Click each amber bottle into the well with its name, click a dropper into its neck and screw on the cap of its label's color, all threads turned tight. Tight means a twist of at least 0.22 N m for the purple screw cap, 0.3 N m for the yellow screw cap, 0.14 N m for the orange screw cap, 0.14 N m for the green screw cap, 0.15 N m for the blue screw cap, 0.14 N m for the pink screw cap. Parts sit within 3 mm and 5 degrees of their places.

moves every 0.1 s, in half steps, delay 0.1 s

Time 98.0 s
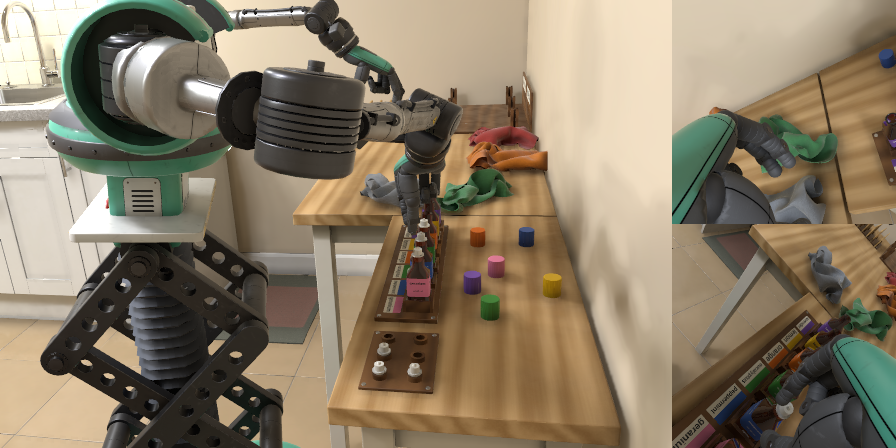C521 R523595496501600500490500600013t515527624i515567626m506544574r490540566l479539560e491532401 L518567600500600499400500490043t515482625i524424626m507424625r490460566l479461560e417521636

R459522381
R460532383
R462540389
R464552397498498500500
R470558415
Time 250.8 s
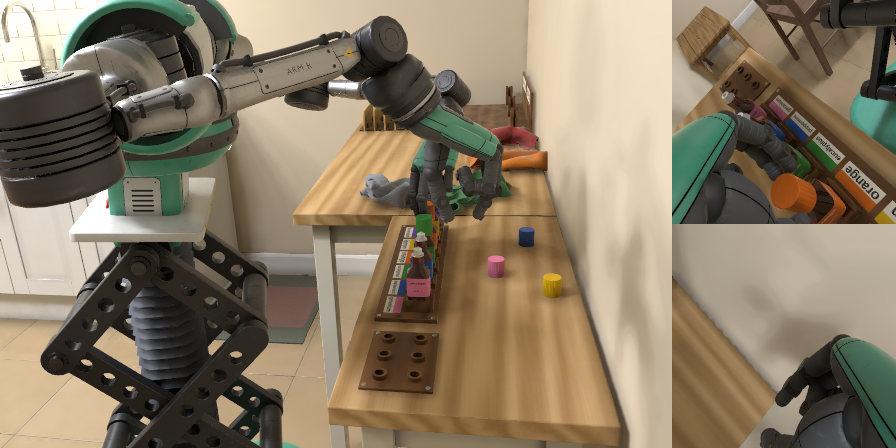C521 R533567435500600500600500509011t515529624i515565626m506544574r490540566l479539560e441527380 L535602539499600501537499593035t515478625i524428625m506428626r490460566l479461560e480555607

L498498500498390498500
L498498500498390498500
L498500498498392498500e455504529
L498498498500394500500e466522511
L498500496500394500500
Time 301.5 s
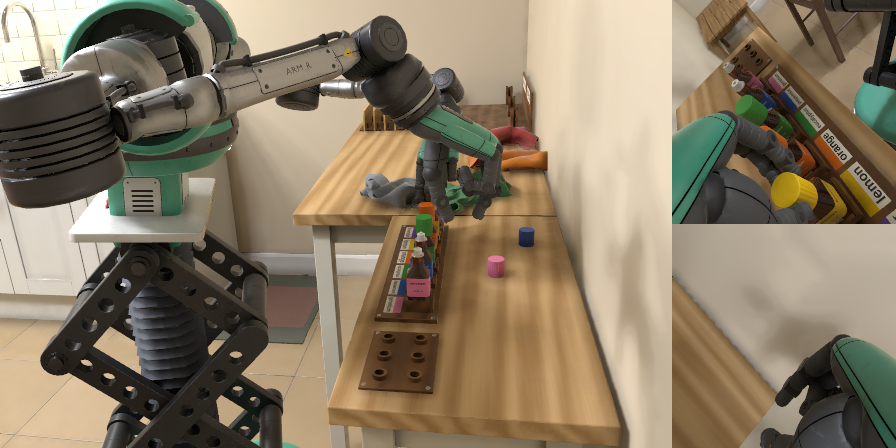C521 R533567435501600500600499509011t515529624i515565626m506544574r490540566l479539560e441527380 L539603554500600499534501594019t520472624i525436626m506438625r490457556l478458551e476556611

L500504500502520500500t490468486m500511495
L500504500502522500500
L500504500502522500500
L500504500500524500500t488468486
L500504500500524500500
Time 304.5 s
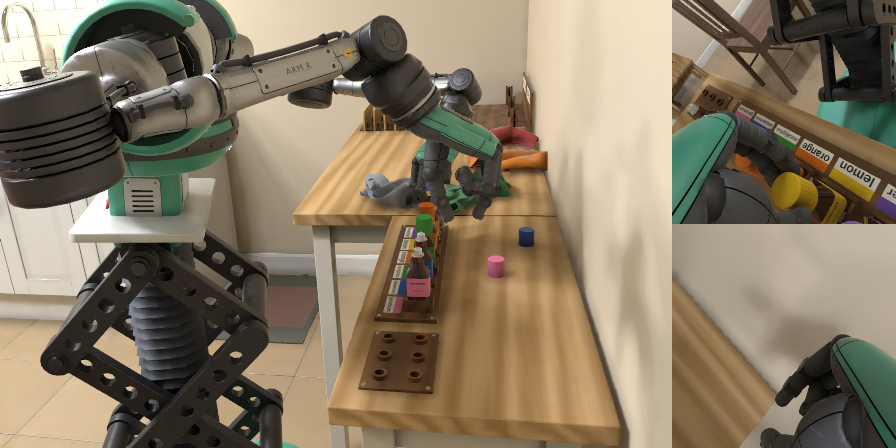C521 R533567435501600500600499509011t515529624i515565626m506544574r490540566l479539560e441527380 L539603554500600500566500575024t518474625i525434626m506436626r490458556l478458552e483554604

Lt501502500i500498500m500497500
Lt500505500i500493500m500493500r500500501l500501501
Lt498503500i500495500r500500503l500500503
Lt497501500r500501503l500501504
Lr500502506l501503504
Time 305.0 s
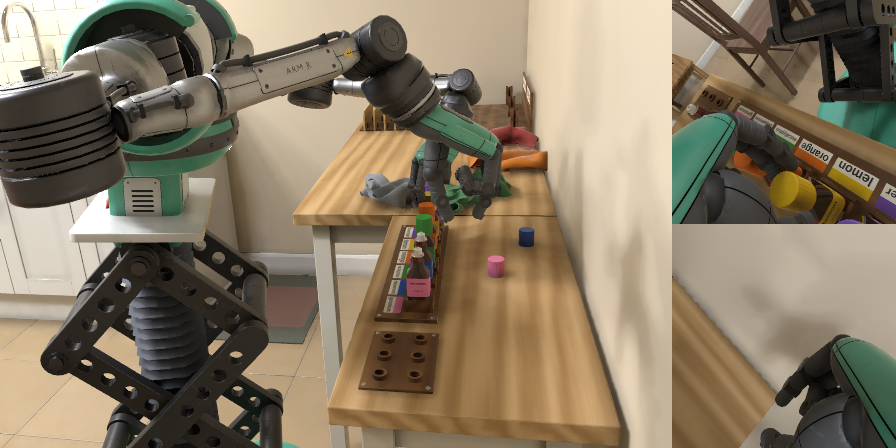C521 R533567435501600500600500509011t515529624i515565626m506544574r490540566l479539560e441527380 L539603554500600500566500575035t518479625i525428626m506429626r490457558l478459553e483554604

Li499501500r500501504l501502504
Lt499500500r500500504l501500502
Lr500500502l501500502
Lr500500502l500500502
hold
Lr500500502
L498490500r500501501
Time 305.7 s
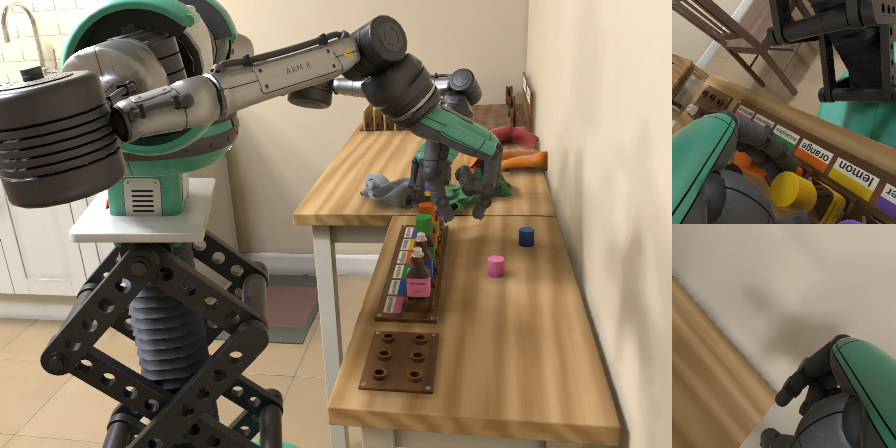C521 R533567435501600500600499509011t515529624i515565626m506544574r490540566l479539560e441527380 L539603554500600500566500575034t515478625i524429626m506428626r490459565l478461559e483554604

L498472500r500501501
L510460500500492500500t500503500i500497500m500497500
L530458497500480500500
L556470497500460500500i500497499
L580484496500438500500
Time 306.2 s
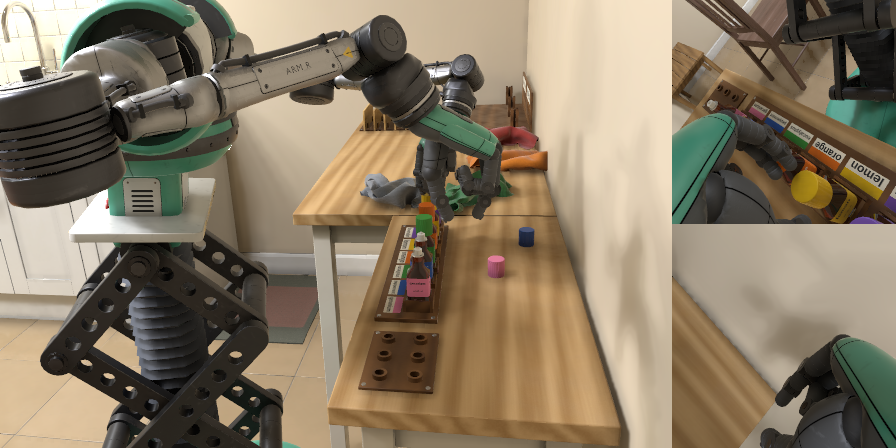C521 R533567435501600500600499509011t515529624i515565626m506544574r490540566l479539560e441527380 L542596554500600500559500581039t515480625i524426626m506426626r490460566l478461559e484552604

L594496496502424500500
L596506496502416500500e512492486
L594514494500414498500
L592520496500412496500
L588530496502414496500
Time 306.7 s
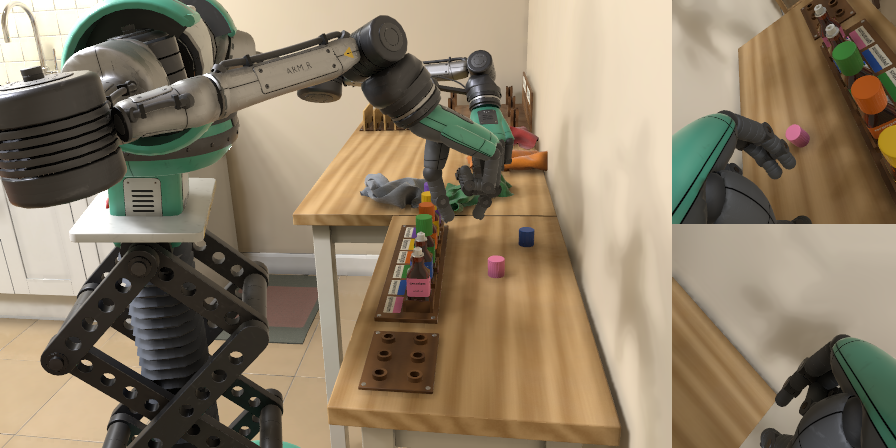C521 R533567435501600500600499509011t515529624i515565626m506544574r490540566l479539560e441527380 L565597553499600500496500600040t515481625i524425625m506425626r490460566l478461559e488550599

L586540496502414498500
L576554496502418498500
L562564495500426496500
L540564497500440496500e498518490
L522554498500458496500
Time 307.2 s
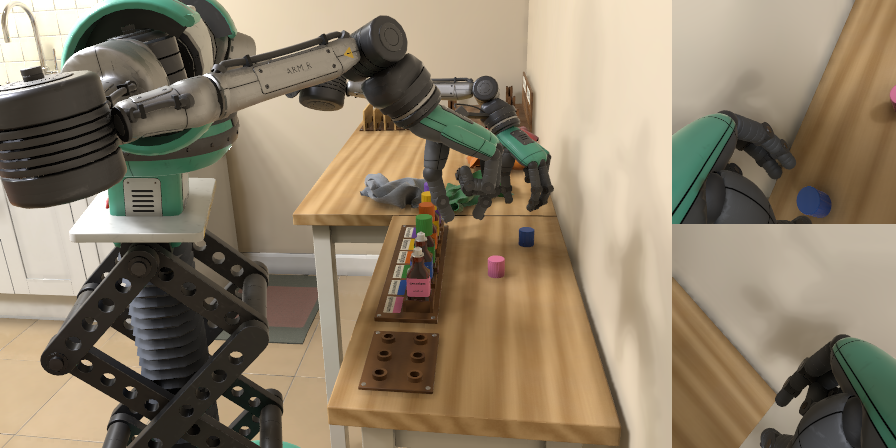C521 R533567435500600500600500509011t515529624i515565626m506544574r490540566l479539560e441527380 L584609551499600499434500575040t515481625i524425625m506425626r490460566l478461559e490553594

L508536502502474498500
hold
L500504500500496498500
hold
hold
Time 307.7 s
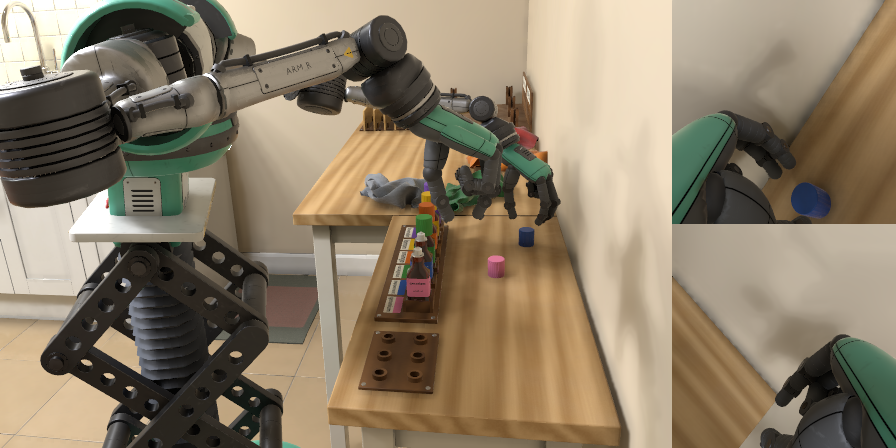C521 R533567435500600500600500509011t515529624i515565626m506544574r490540566l479539560e441527380 L585615551500600499422500563040t515481625i524425625m506425626r490460566l478461559e489555593

L500510500
L500524500
L500536500
L500536500
L500532500
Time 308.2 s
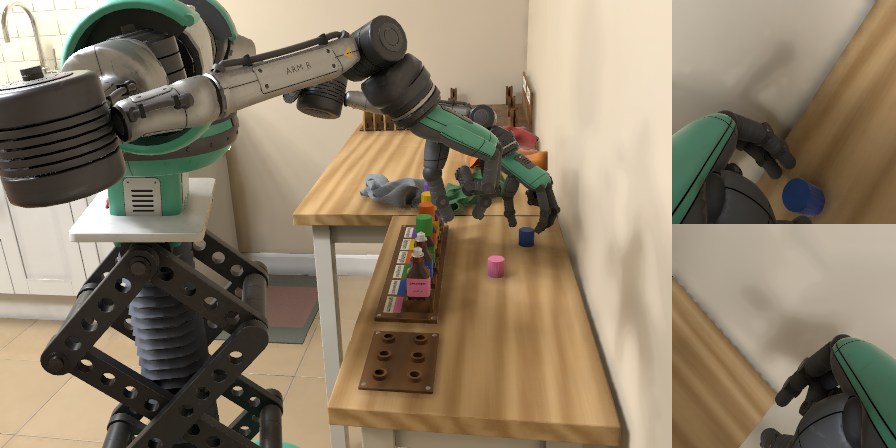C521 R533567435501600500600500509011t515529624i515565626m506544574r490540566l479539560e441527380 L586620552500600499423500563040t515481625i524425625m506425626r490460566l478461559e489557592

L500522500502500500500
L500510500
hold
hold
L500500500t500493499i500504500m500506499
hold
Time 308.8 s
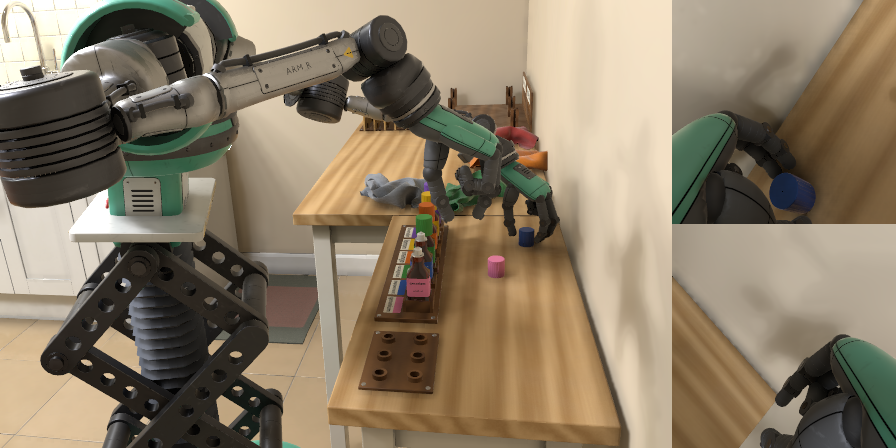C521 R533567435501600500600499509011t515529624i515565626m506544574r490540566l479539560e441527380 L586624552500600500423500563040t515481625i524425625m506425626r490460566l478461559e489558589

Lt500494500m500506500
Lt500497500i500504500m500505500
Lt500497500i500504500m500505500
Lt500496500i500504500m500505500
Lt499501500i500504500m501500500
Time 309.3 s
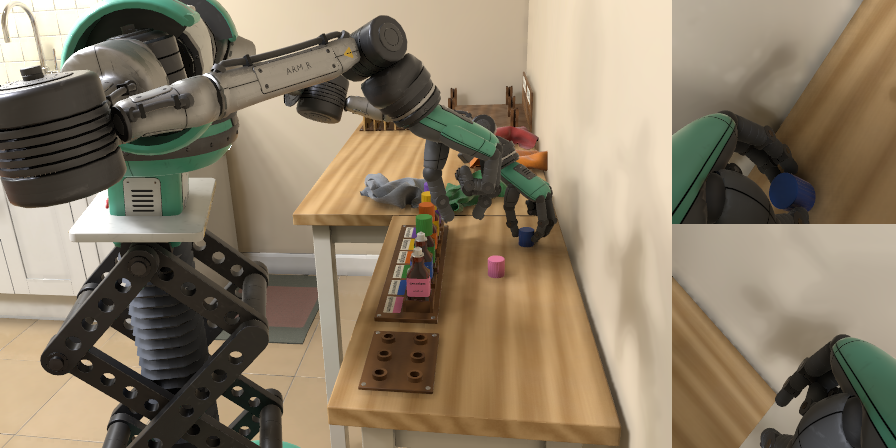C521 R533567435500600500600500509011t515529624i515565626m506544574r490540566l479539560e441527380 L586624551500600500423500563025t516474624i524432625m506434625r490460566l478461559e489558589

Li500504500
Li500504500
Lt500498500i500499500m500501500
Lt501493499i500500499m499503499r500500499l501500499
Lr500500497l501500498
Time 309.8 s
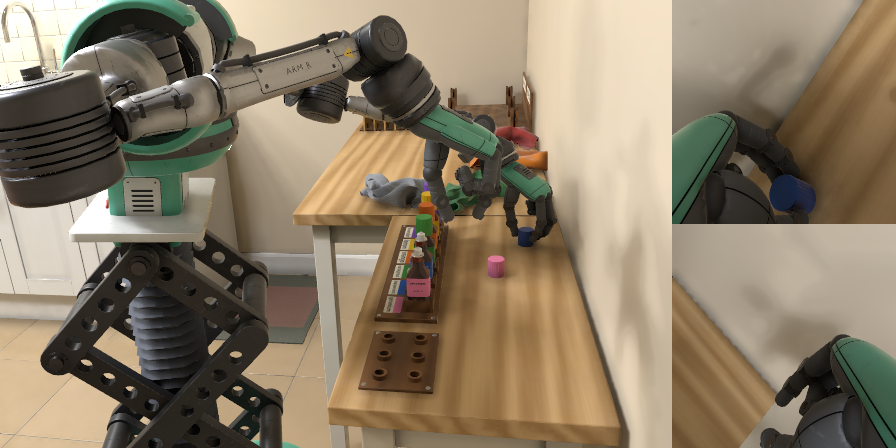C521 R533567435500600500600500509011t515529624i515565626m506544574r490540566l479539560e441527380 L586624551500600500423500563025t515475625i524435625m507434626r490460566l478461559e489558589

Lt501495499i500502500l501500497
Lm500503499r500500497
Lt500497499r500499498l500499498
Lr500499498
hold
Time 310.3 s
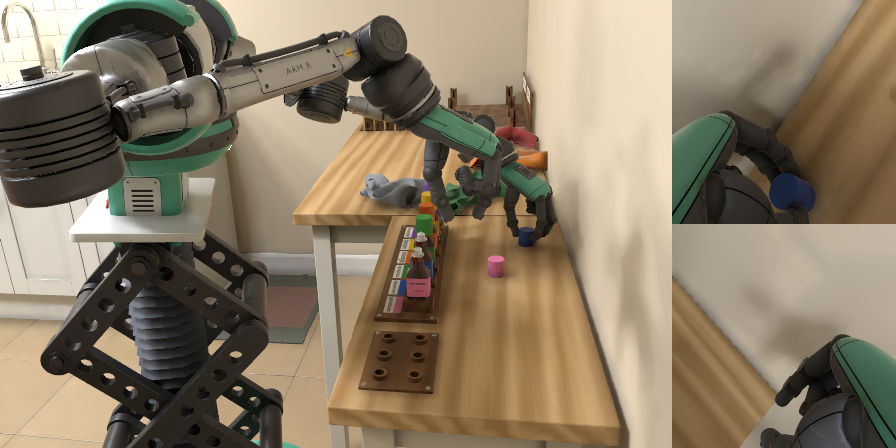C521 R533567435501600500600499509011t515529624i515565626m506544574r490540566l479539560e441527380 L586624551500600500423500563023t516473624i524435625m506435625r490459562l479460556e489558589

L500496500
L498482500500498500500
L498464500500496500500
L490440492500490500500
L480426484500484500500t499495499i499502499r500500499l500500499
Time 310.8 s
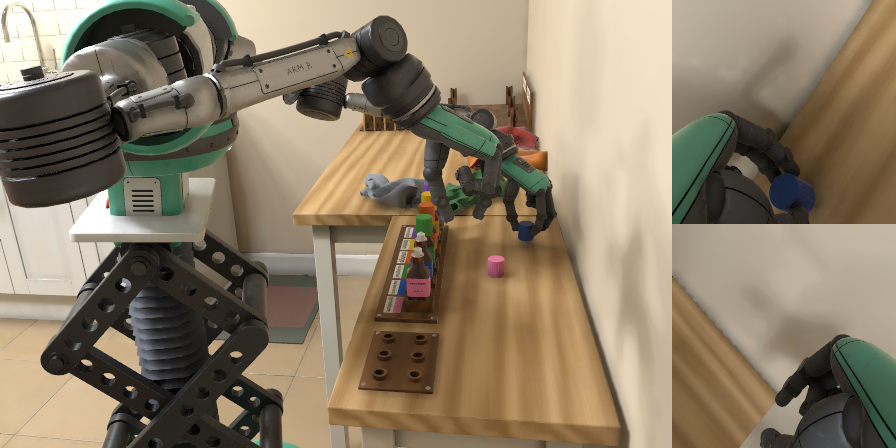C521 R533567435500600500600500509011t515529624i515565626m506544574r490540566l479539560e441527380 L585619551500600500421500562023t515473624i524435625m506435625r490459561l479460555e489557591

L459416469500478500500e481472558
L441418453500472500500t499494499
L423424440498466500500t500494499r500499499
L411438430498464502500l500500499
L404452426500462502500m500503499
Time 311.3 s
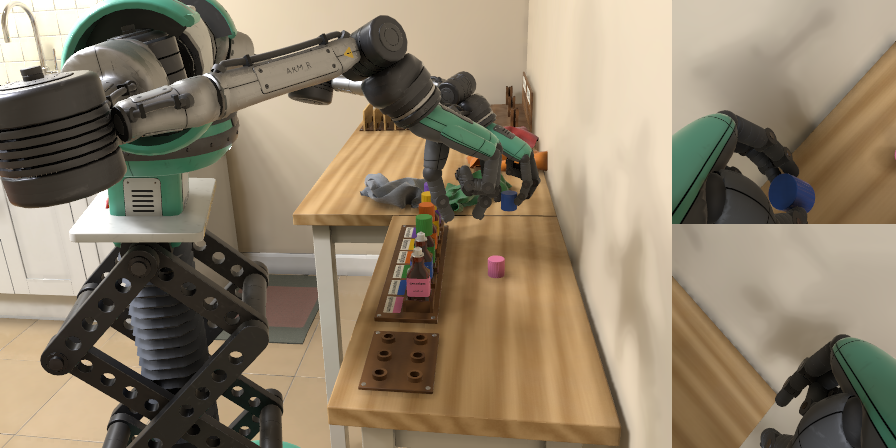C521 R533567435500600500600500509011t515529624i515565626m506544574r490540566l479539560e441527380 L572600541501600500409501542023t514473624i523435625m506435625r490459560l478460554e484552604

L402462422500462502500
L400474420500460502500
L398480418500462502500e519514466
L400488420502464502500e523516454
L404494424502468502500e525520443
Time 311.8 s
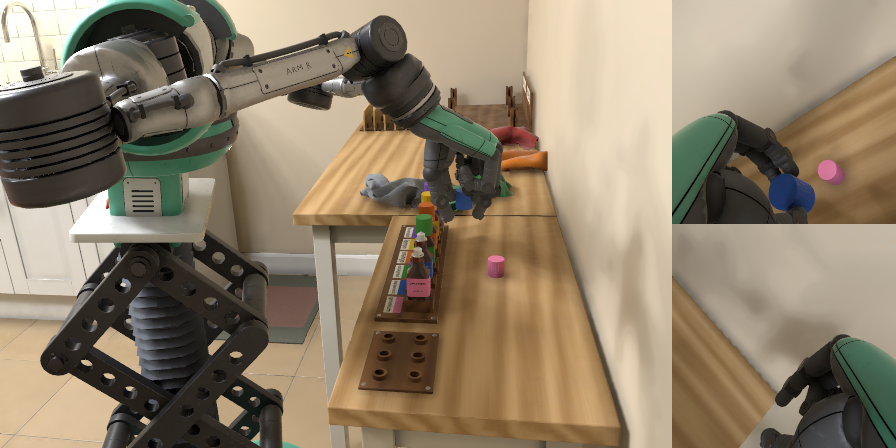C521 R533567435500600500600500509011t515529624i515565626m506544574r490540566l479539560e441527380 L548592522501600499401501510023t514473624i523435625m506435625r490458560l478460554e484554603

L417500434500474502500e521522442
L431506445500480502500
L449512461502486502500
L465514473502492502500
L482510486502496502500
